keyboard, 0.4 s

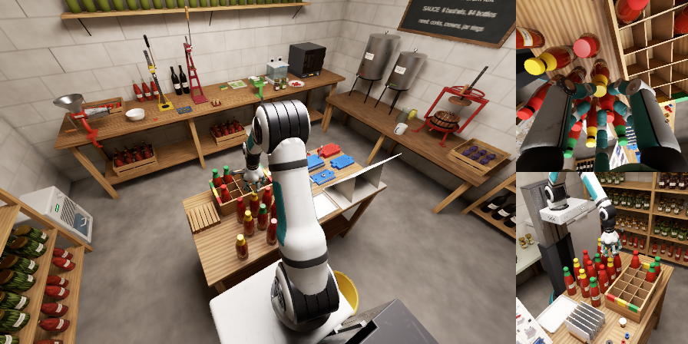R -25 749 625, -1 100 1, 70 0 72, 39, tips 0 -28 146, 26 -8 147, 16 22 147, -16 22 147, -27 -9 146. Base. Camera 1010, 0 72 70, 100 0 0

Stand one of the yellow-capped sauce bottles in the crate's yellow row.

> d3 f5 s4
